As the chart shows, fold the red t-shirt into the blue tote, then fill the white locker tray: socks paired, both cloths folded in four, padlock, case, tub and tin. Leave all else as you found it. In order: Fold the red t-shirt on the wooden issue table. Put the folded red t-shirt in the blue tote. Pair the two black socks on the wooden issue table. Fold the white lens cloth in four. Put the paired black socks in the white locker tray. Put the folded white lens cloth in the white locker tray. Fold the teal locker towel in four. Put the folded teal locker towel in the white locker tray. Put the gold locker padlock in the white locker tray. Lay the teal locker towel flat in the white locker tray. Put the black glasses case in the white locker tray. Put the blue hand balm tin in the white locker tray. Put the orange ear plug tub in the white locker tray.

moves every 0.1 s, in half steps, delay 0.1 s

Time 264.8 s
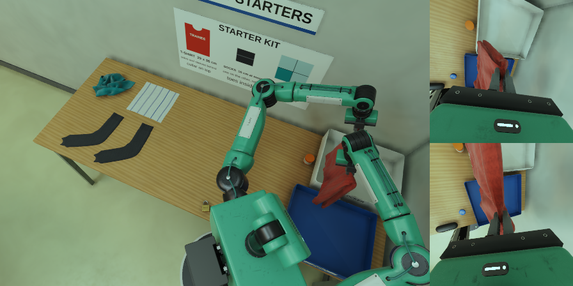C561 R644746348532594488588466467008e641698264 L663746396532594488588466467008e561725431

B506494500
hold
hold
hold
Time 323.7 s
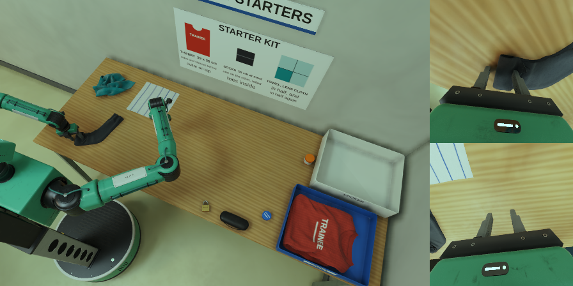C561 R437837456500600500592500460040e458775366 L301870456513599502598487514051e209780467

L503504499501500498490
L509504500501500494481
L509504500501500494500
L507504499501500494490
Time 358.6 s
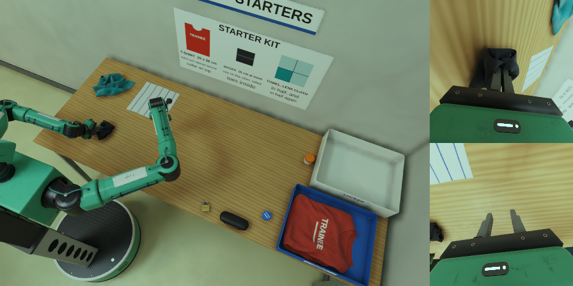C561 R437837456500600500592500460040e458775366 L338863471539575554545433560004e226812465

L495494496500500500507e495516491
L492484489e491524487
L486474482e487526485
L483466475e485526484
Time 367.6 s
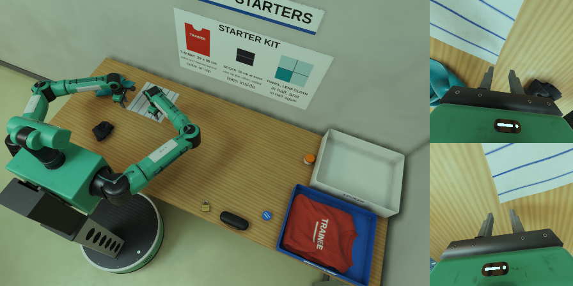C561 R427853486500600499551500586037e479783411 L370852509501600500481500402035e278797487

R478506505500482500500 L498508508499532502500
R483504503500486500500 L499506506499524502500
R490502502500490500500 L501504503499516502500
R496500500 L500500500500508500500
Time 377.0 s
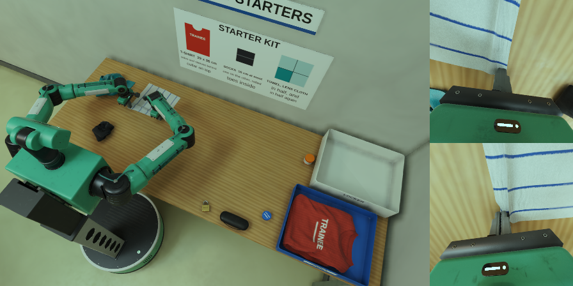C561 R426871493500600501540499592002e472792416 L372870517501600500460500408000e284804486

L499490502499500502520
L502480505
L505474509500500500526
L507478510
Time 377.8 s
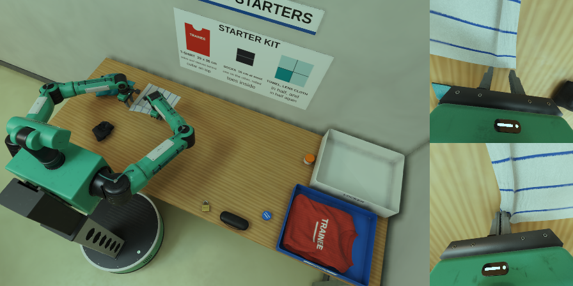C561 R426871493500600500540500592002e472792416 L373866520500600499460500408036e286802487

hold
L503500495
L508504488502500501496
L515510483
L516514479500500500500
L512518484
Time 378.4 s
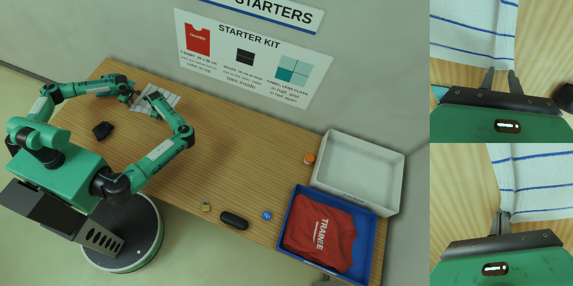C561 R426871493500600500540500592002e472792416 L375867518500600500460500408032e287802487

L507518490
L504514495
L501508498
L501504498
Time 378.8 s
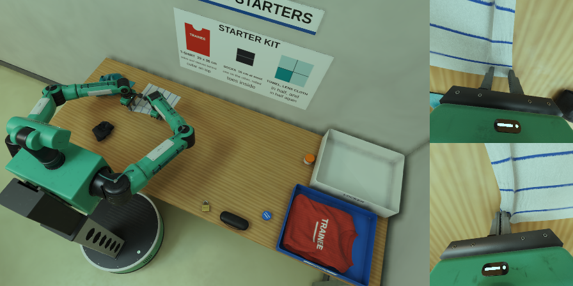C561 R426871493500600500540500592002e472792416 L377870516500600500460500408032e288804486

hold
hold
L498504499500500500492
hold
hold
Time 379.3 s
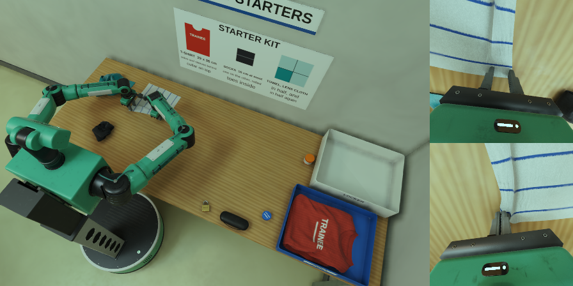C561 R426871493500600501540499592002e472792416 L377870516500600500460500408029e288804486

hold
L499504497500500500493
hold
L499504497500500500493
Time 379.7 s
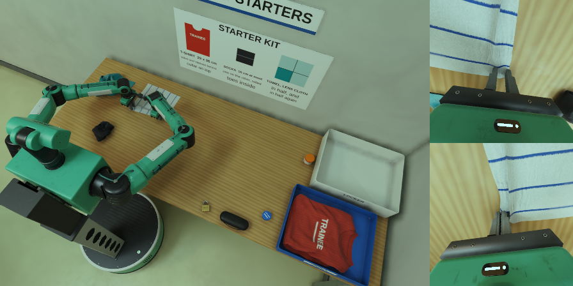C561 R426871493500600501540499592002e472792416 L377870516500600500460500408018e288804486

hold
L500504500500500500496
Le508498502
hold
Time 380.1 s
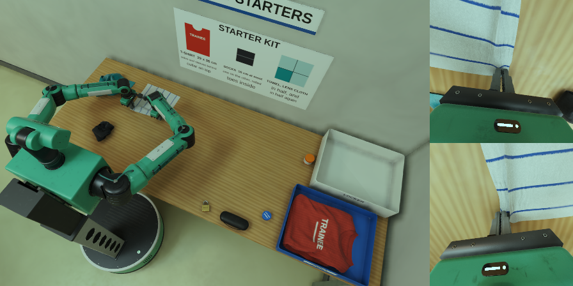C561 R426871493500600501540499592002e472792416 L377870516500600500460500408005e288805486

hold
L499504497
L499504497500500500495
hold
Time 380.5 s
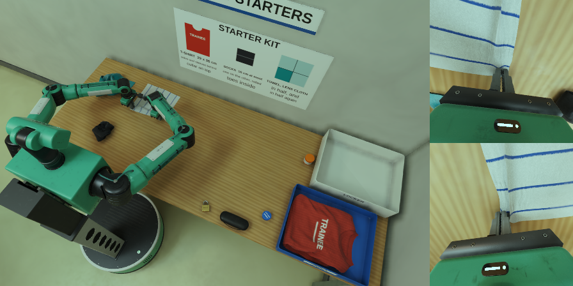C561 R426871493500600501540499592002e472792416 L377870516500600500460500408005e288804486

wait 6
R500500496 L497500496
R499496493 L496496494
R498490490 L495490491
R497482488 L495482487
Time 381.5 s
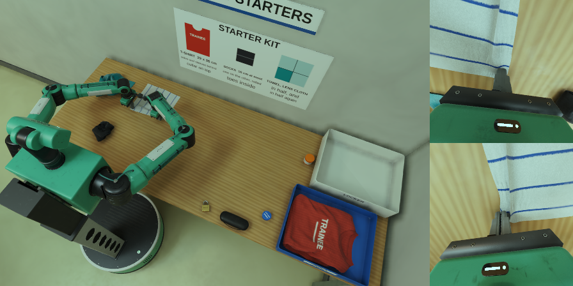C561 R426871493500600500540500592002e472792416 L376870516500600500460500408000e288804486

R494478484 L494478484
R493478486 L493480486
R496484489 L494484489
R499488493 L497490492
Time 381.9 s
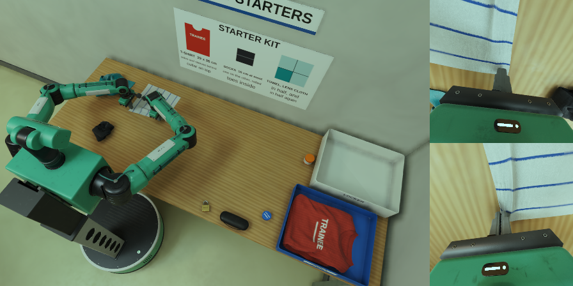C561 R425867490500600500540500592002e474790415 L375867513500600500460500408000e286803487

L500494496
R499496497
hold
hold
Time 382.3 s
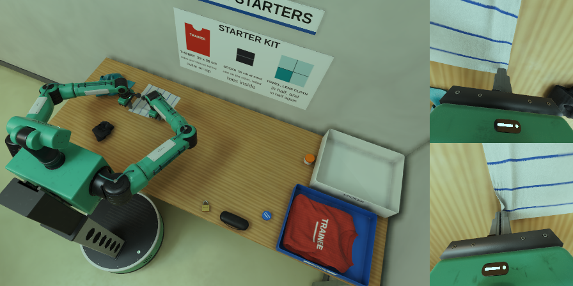C561 R425866489500600500540500592002e475790414 L375866512500600500460500408000e285802487

L499498497500500500510
L499500497500500500508
hold
hold
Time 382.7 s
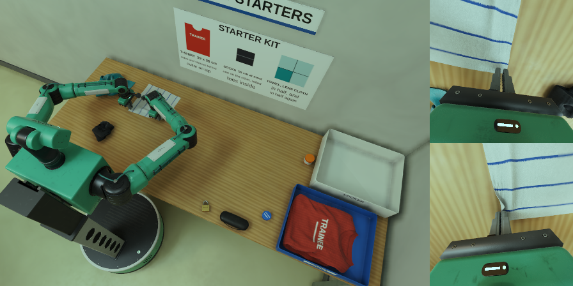C561 R424866489500600500540500592002e475790414 L375866512500600500460500408006e285802487

L498498499500500500517
L498500499
L498502499500500500529
L499504497
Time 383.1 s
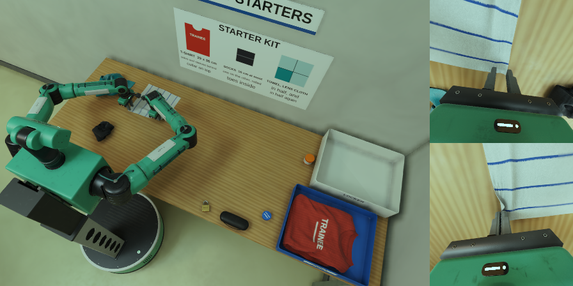C561 R424866489500600500540500592002e475790414 L375866513500600500460500408033e285802487

L499506497500500500508
L499508497
L498510499
L498512499
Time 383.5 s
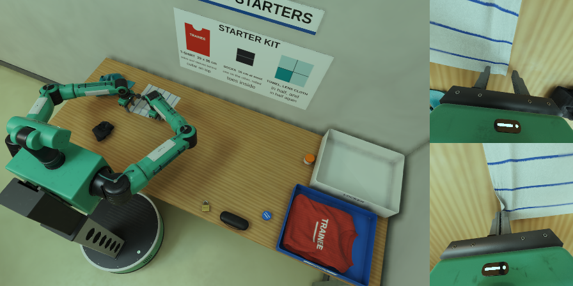C561 R424866489500600500540500592002e475790414 L375868512500600500460500408049e285803486

L499516497
L501512498
L501508498
hold
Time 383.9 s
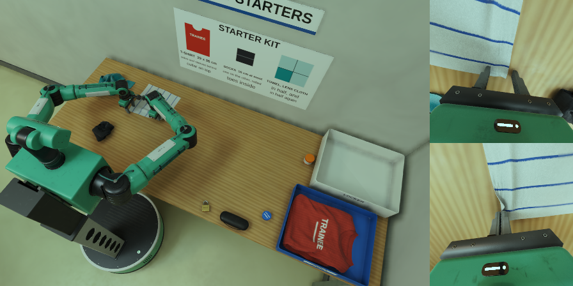C561 R424866489500600500540500592002e475790414 L375870513500600500460500408049e285804486

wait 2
L499504502500500500494
L502504505500500500487
L502504505
L503504504499500502492
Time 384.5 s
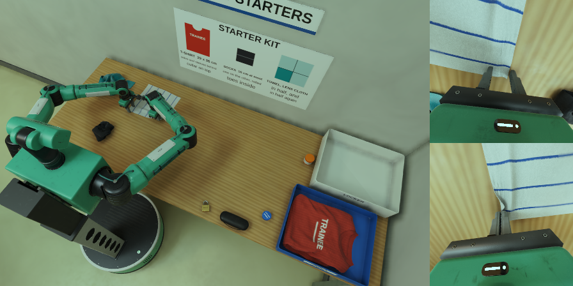C561 R424866489500600500540500592002e475790414 L375871513501600501460501408036e286804486

L502504505
L502504505497500501493
L501504507
L502504505500500500500
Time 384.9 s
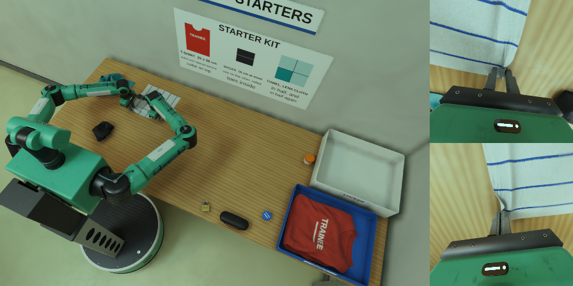C561 R424866489500600500540500592002e475790414 L376871515500600500460500408020e287804486

L500504504
hold
hold
hold
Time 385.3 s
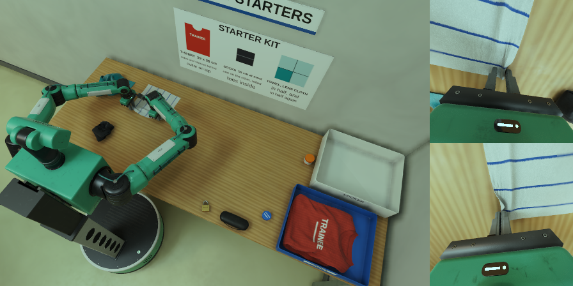C561 R424866489500600500540500592002e475790414 L376871516500600500460501408020e288804486

L499504502500500500493
L502504505500500500490
L502504505
L502504505499500502495
L500504504499500502495
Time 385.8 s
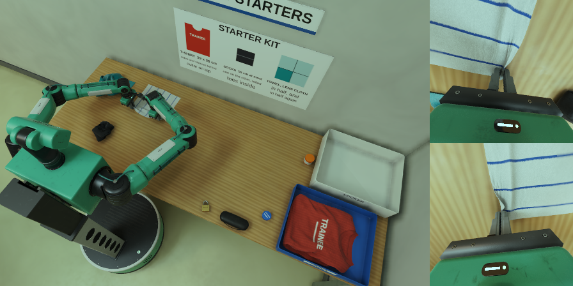C561 R424866489500600500540500592002e475790414 L377871517500600501460501408010e288804486

L501504503
hold
hold
hold
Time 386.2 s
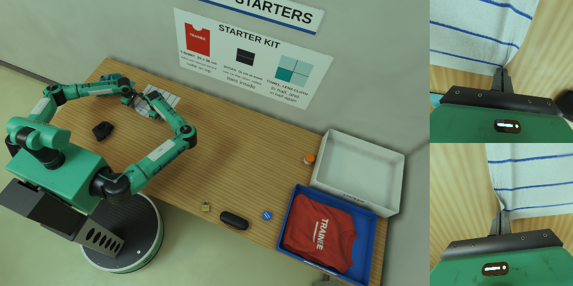C561 R424866489500600500540500592002e475790414 L377871518500600500460500408002e289804486

L499502497
L498498495
L497490492
L496482489
L499476488e496486503
L499478488
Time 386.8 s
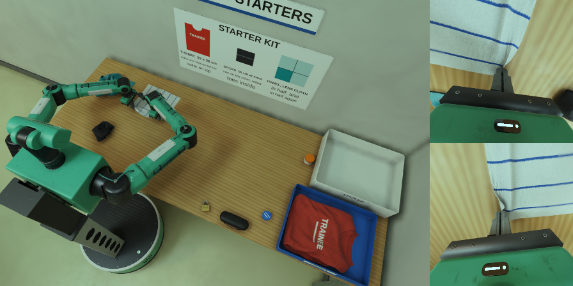C561 R425866490500600500540500592002e475790414 L377869517500600500460500408002e288804486

L498484490
L499490493
hold
L499496497
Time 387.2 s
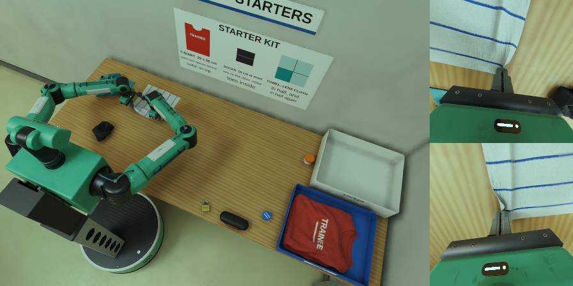C561 R425866489500600500540500592002e475790414 L376866515500600500460500408002e287802487

hold
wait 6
R503498488 L499498488
R507500477 L502498477
R514500460 L504498458
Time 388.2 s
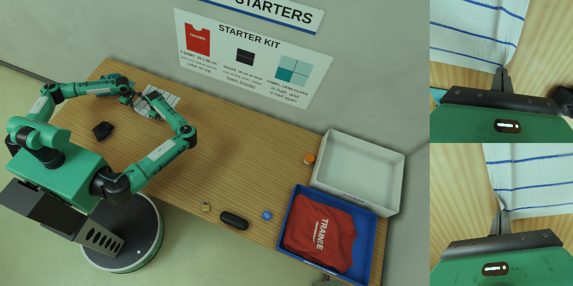C561 R425866489500600500540500592002e475790414 L376866514500600500460500408002e287802487

R517500449 L508500444
R523498442 L507500437
R521498441 L507500437
R516500441e532494464 L505500438
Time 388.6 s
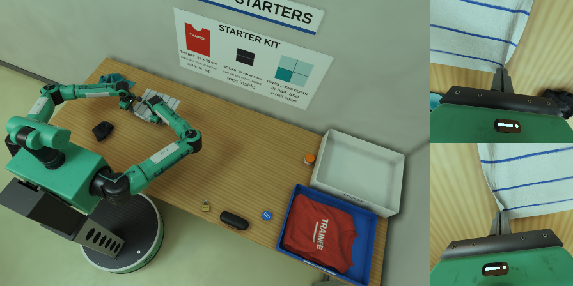C561 R428866479500600500540499592002e482790407 L378866504500600500460500408002e286803486

R510500441 L500500438
R500500443 L491500439
R491500443 L484500440e486504498
R485500442 L480500440e481502498
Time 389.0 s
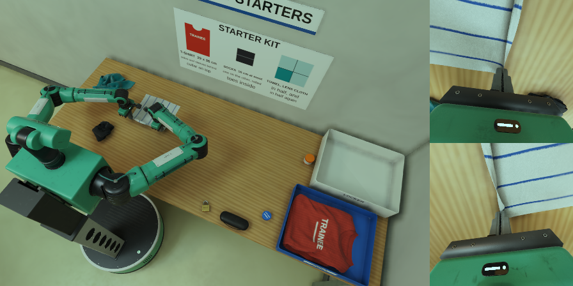C561 R430866467500600501540499592002e489789399 L378866492500600500460500408002e285805486

R485500442 L477500441
R482500443 L475502440
R480500442 L475500440
R479500442 L474498442
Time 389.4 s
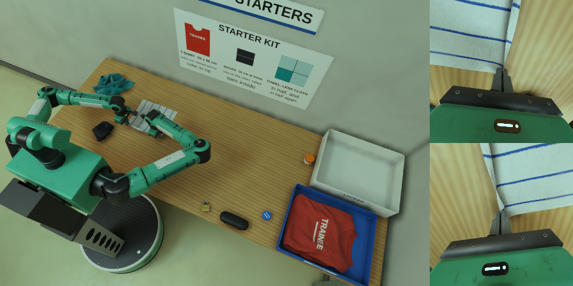C561 R427867456500600501540500592002e492789394 L374867479500600500460500408002e281806485

R477500441e508498488 L473500443
R477500441 L472500443
R476500443 L472498443
R476500443 L473498443
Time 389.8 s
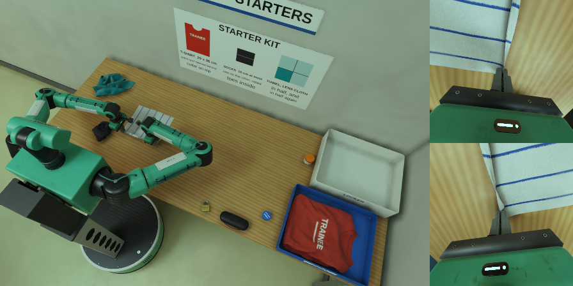C561 R422867444500600501540499592002e494789391 L369867467500600500460500408002e277808483

R477498445 L474500446
R484498455 L478500457
R488500470 L484500473
R494500484 L491498487
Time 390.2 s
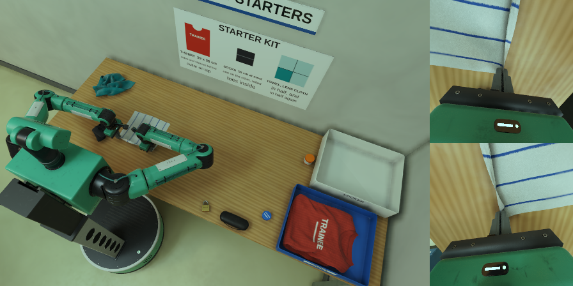C561 R417867433500600501540499592002e495791388 L364867457500600500460501408002e274810482

hold
hold
hold
R503492504496500500500 L500492504497500501500
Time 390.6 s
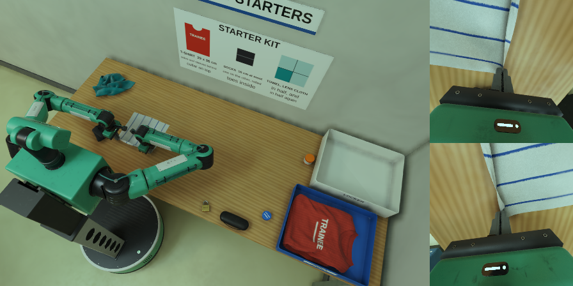C561 R416867431499600501540500592002e495791388 L363867455500600500460500408002e274811482

R504484506493500501500 L501484507495500502500
R507474514490500502500 L504474515491500505500
R508466517489500504500 L504466520489500506500
R510460522487500505500 L507460523489502506500e512472512
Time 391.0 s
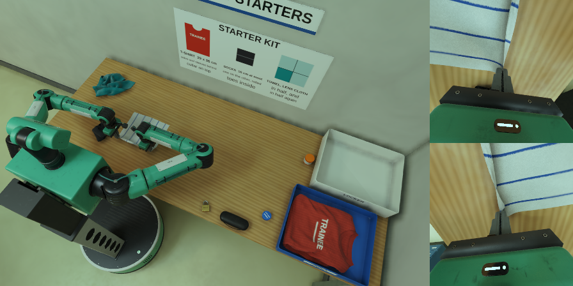C561 R417863433498600496540505592002e495790389 L364863457498600495460495408002e274809483

R510460522487500505500 L507460523488500508500
R512466527487500505500 L510466527486500507500
R513474528485500504500 L512472532486500507500
R515478534484500506500e491484520 L512478536486500507500
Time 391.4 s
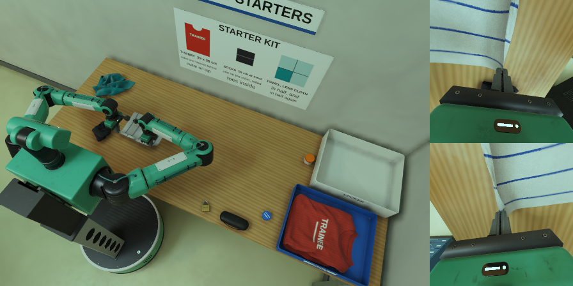C561 R419856438493599486540515591002e495786390 L366856462494599486460485410002e277805485

R518480537484500506500e487488523 L514480537485500508500
R517482539484500506500 L515482538486500507500
R516484536485498504500 L515482540486500507500
R516488536485500504500 L513488539486500507500
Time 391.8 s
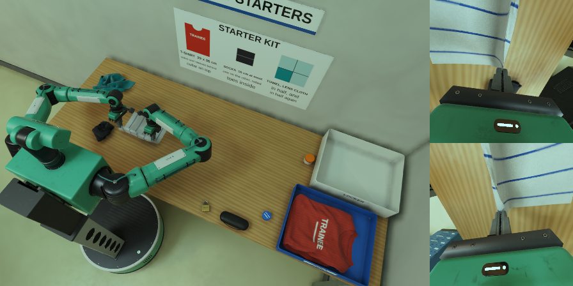C561 R422852446489596475539527588002e493784394 L369852469490596475461473412002e281802486

R516492536486500507500 L513492539486500507500
R518502537486500507500 L513502539486500507500
R517512534487500505500 L514510537486500507500
R517518534487500505500 L514516537488500508500
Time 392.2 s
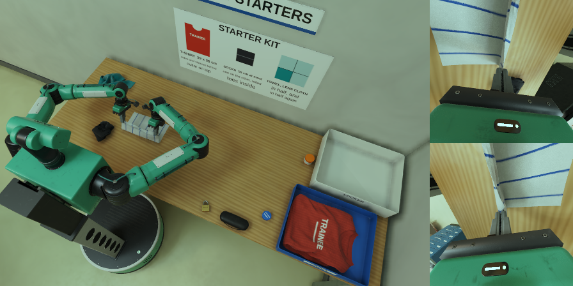C561 R426852454484593466537538585002e489785399 L372852477485593465463462415002e287802487

R516518536487498505500 L513516539489500506500
R517518534487498505500 L511518538489500506500
R515518534488500503500 L512520536487502505500e542488504
R516522532488500503500e466512535 L511522534489502506500e544480505
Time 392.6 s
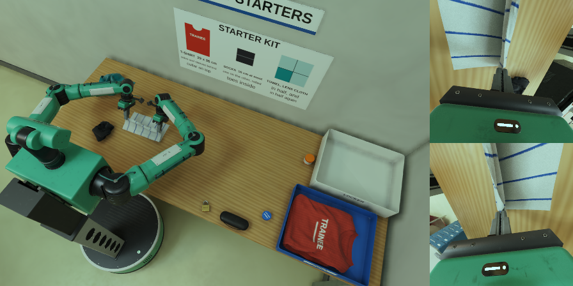C561 R429856461480588457535547581002e484789405 L376856485481588457465453419002e294803487

R516524532489500504500 L510522536491500505500e543488502
R515530529492500503500 L509528533494500504500
R512532526493500501500 L508532530494500504500
R513534524493498501500 L509532528494500504500
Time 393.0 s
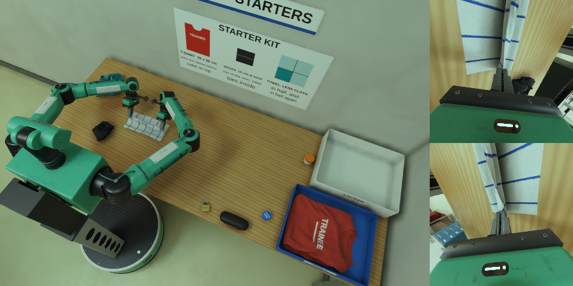C561 R432862468478584451534554577002e478792411 L378861491479584451466446423002e301801487

R513532524 L507532528
R511526518496500500500 L505526522497500501500
R508516512 L501516516497500501500
R504508506 L498506508
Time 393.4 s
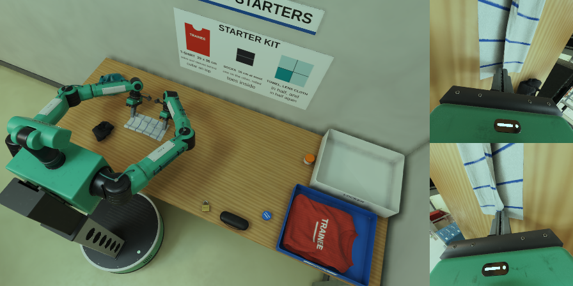C561 R434868472477582448533557575002e472796415 L380868496478582447467443425002e309804485

hold
hold
L496498503
hold
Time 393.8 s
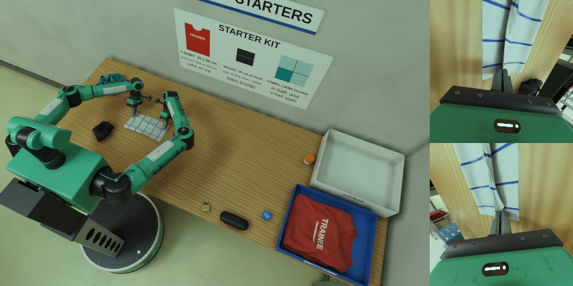C561 R434868473477582448533557575002e471797416 L380868496478582447467442425002e310805485

R501498498500498500505 L497498501502500501504
hold
R499496497500500500506 L496496498500500500507
R498494495 L497494496
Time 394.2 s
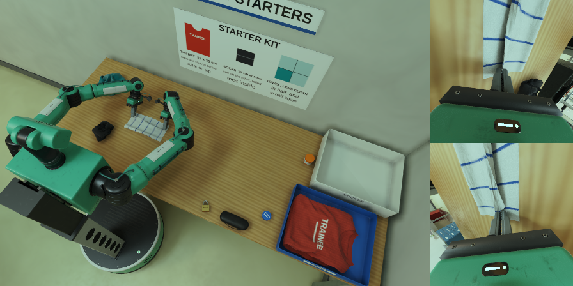C561 R434868473477582447532557575009e471797416 L380868497477582448467443425010e310805485

R496496494500500500508 L498494495500500500507
R496494494 L499494493
R498496495500500500504 L496494494500502500505
R499494497 L498492499
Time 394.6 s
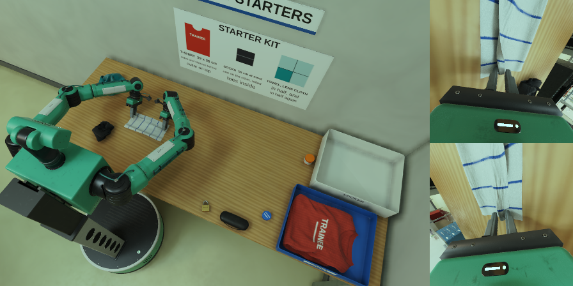C561 R434867472477582447533558575021e471797415 L380867496477582447467443425021e309805485

R501492503 L500492504500500500500
R505488513 L506490511
R508486521 L509486519
R509486524 L511484523
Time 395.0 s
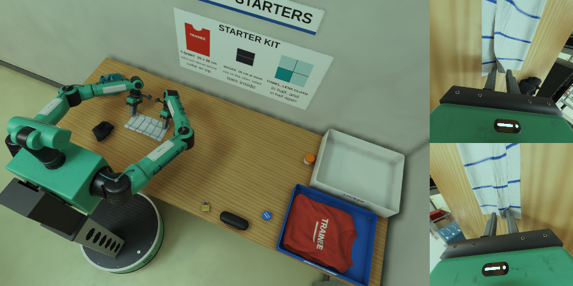C561 R435866474477582447533557575022e471796416 L380866498477582447467442425022e310804485

R510486522503500499503 L511484523503502499503
R508482517507504494500e493482510 L508482517507504494500
R505476509511508490500 L504478511513508491503
R501472503518512486500 L499474502518510486500
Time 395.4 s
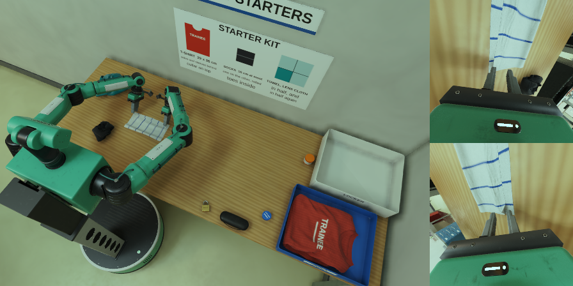C561 R437863479478584450535554576025e469794418 L383863503478584450464446424026e314801485

R499470497520514485504 L497470496520512485503
R499468497521514483500 L497470496521514483500e459474512
R498468499520512485500 L499470497521514483500
R499476497517510488500 L499476497515510487500
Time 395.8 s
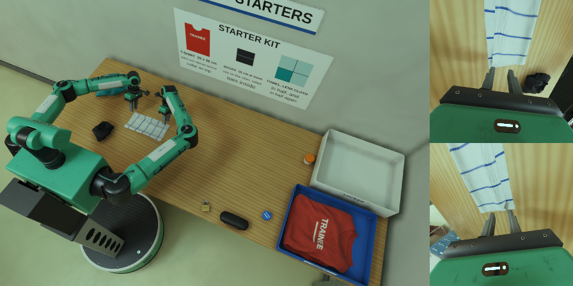C561 R437857479484592465548539579029e476788414 L383857503484592465452462421029e305797488

R499484497511508492500 L499484497511506492500
R499492497504504495500 L499492497504504495500
hold
hold
